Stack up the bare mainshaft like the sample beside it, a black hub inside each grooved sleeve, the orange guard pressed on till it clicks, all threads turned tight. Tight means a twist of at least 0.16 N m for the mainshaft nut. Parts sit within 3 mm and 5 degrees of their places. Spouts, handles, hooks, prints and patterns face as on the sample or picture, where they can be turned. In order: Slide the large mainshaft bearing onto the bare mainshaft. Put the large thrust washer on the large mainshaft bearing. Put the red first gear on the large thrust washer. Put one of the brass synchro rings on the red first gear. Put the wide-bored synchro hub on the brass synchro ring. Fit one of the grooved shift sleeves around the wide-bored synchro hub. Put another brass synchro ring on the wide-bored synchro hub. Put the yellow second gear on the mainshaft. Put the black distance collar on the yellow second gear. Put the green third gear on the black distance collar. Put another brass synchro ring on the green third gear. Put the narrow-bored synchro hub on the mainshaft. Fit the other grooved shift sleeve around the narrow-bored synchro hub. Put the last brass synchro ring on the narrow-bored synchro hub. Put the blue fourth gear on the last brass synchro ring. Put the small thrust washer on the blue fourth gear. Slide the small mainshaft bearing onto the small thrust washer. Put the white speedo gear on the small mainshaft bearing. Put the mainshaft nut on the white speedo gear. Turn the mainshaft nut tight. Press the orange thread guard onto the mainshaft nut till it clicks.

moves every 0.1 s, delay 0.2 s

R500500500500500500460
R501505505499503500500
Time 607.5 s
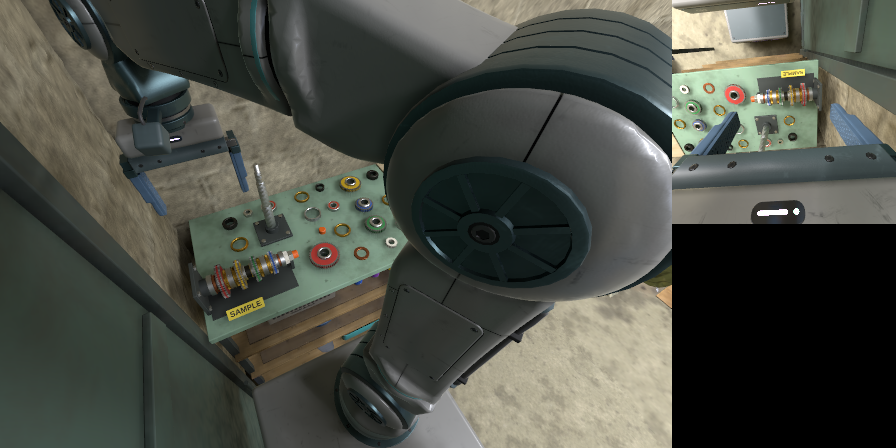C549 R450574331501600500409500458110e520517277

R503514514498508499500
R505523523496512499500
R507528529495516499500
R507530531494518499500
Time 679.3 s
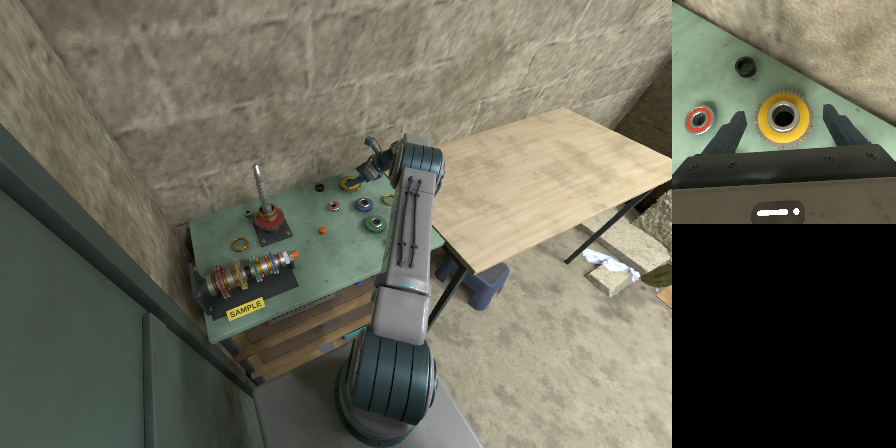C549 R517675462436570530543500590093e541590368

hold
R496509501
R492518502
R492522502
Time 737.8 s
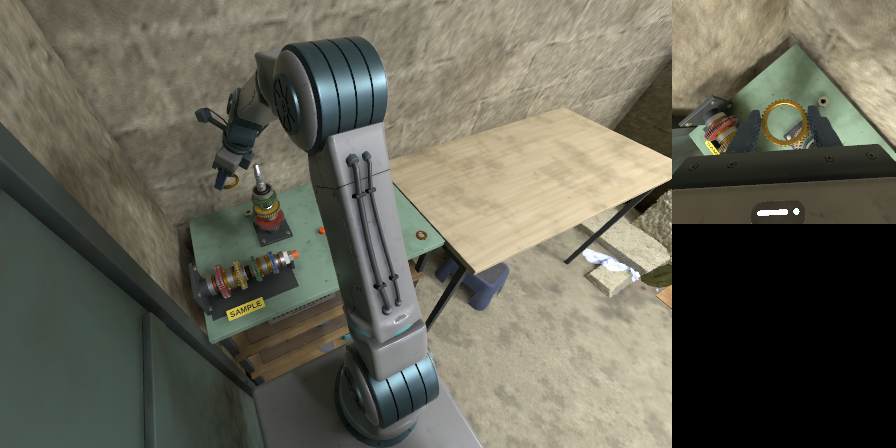C549 R430616398451587507514500599056e500531323

R532492521500489500500
R525501517500492500500
R514502509
hold
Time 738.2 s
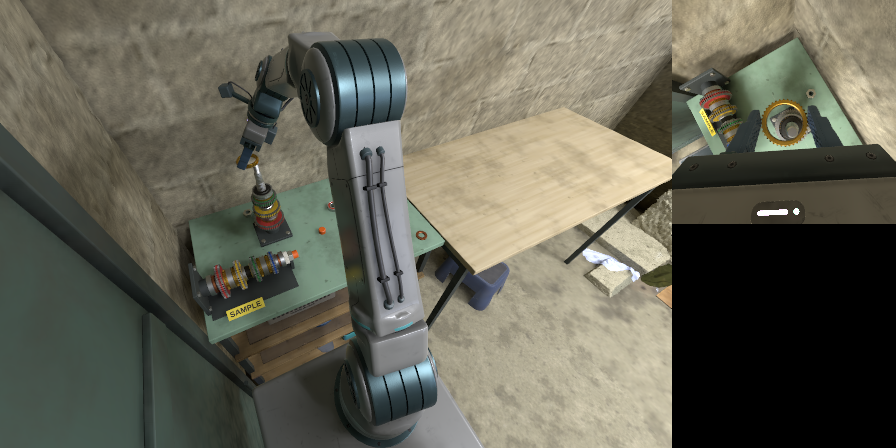C549 R443611407450587498497500600056e505533329

R500500500
hold
hold
hold
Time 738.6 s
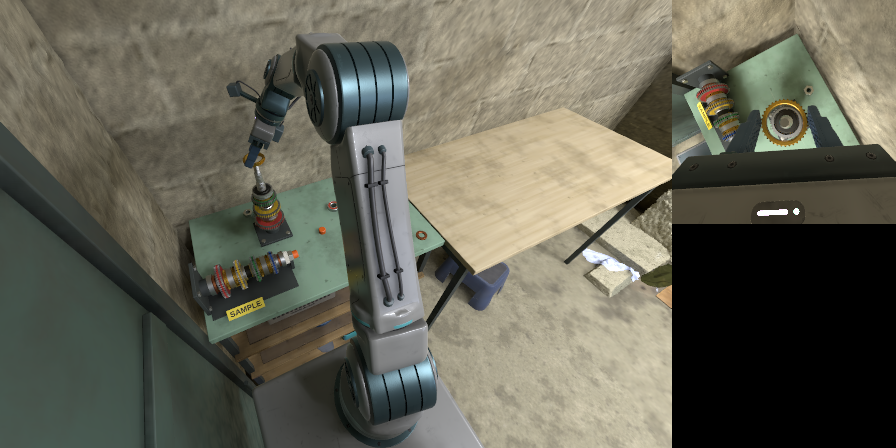C549 R444612407450587498497500600056e505534330

R501511499
R501525499
R501537500
R501543500
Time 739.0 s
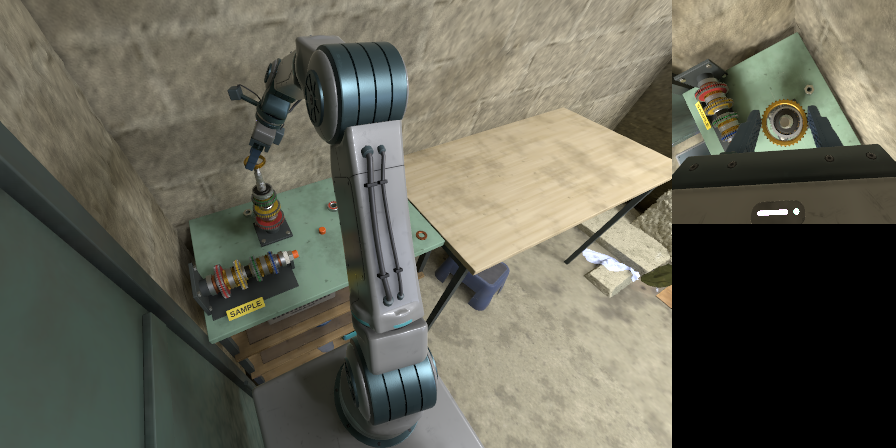C549 R444617407450587498497500600056e505535331

R500540499501500500500
R500531500
R500520500
R500513500
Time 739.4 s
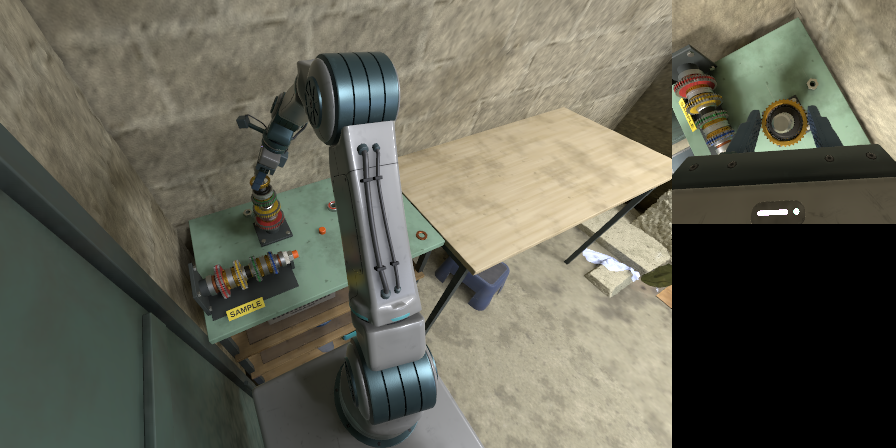C549 R445634407450587499497500600056e504539337

R500506500
hold
hold
R500500500
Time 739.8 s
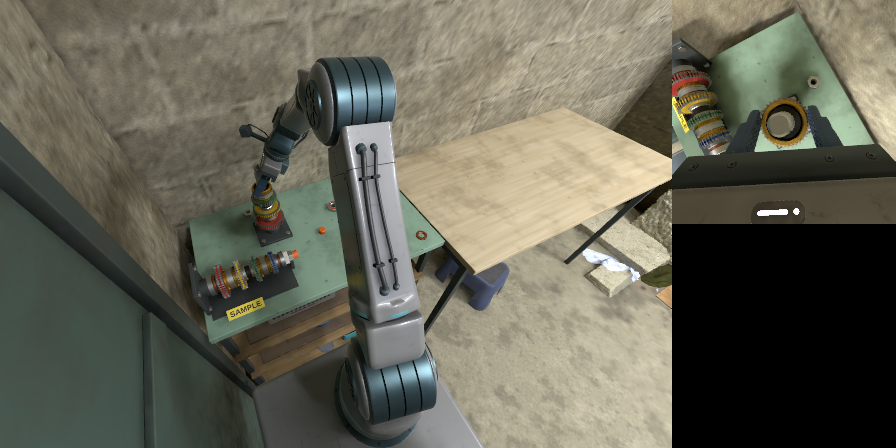C549 R444637407450587499497500600056e504540338

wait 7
R500500500500500500519
hold
hold
hold
R504500500
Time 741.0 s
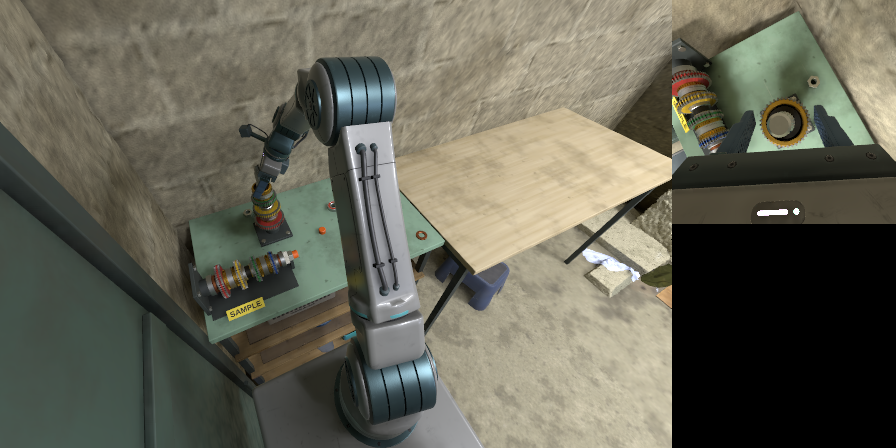C549 R444637407450587499497500600075e504540338

R517500501
R531500503500500501500
R543504506500500503500
R549510510500500503500
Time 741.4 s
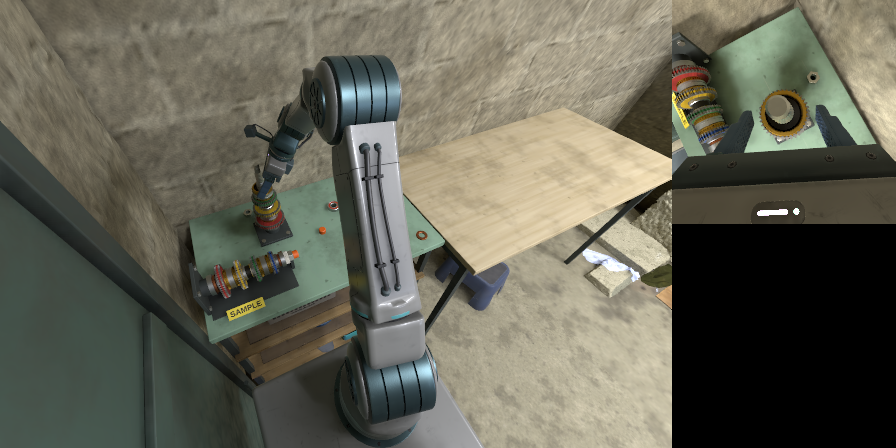C549 R451637408450586499497500600075e507539338

R550516514499500504500
R547521516499500504500
R545524517500500504500
R545524517500500504500
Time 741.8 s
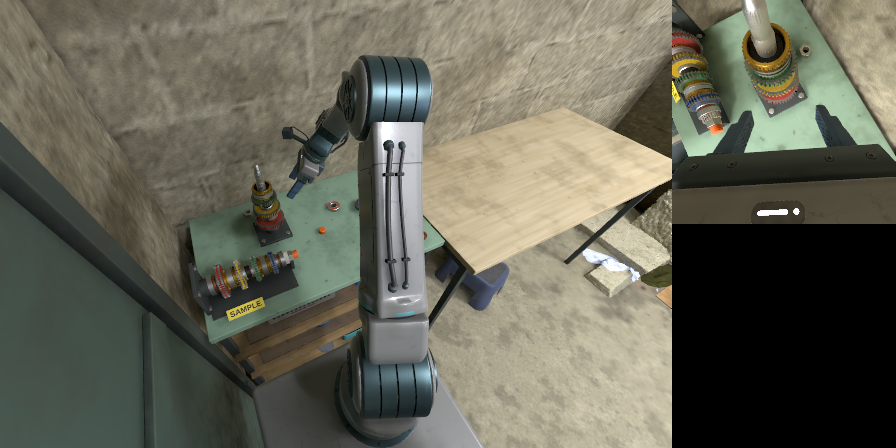C549 R472643413445583498497500600075e519542343

R545524518500500504500
R545525518500500505500
R544525517500500505500
R544525517500500504500
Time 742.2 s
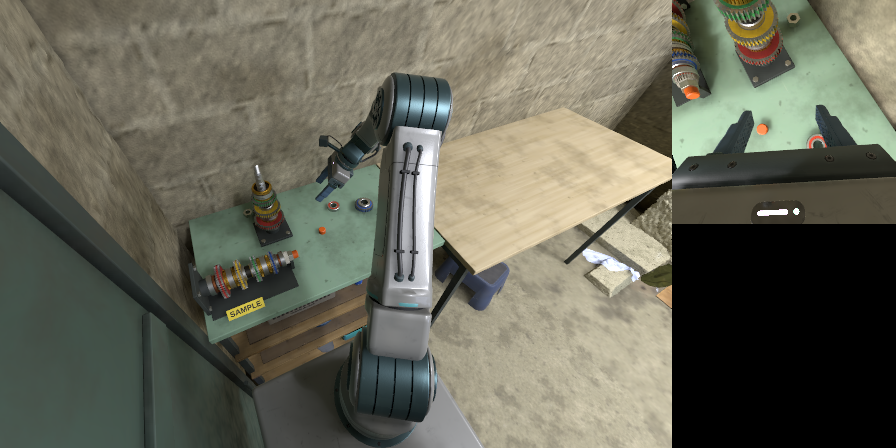C549 R492654420439579498497500600075e530552351

R544524518500500504500
R545524518500500505500
R545525517500500505500
R543524517500500504500
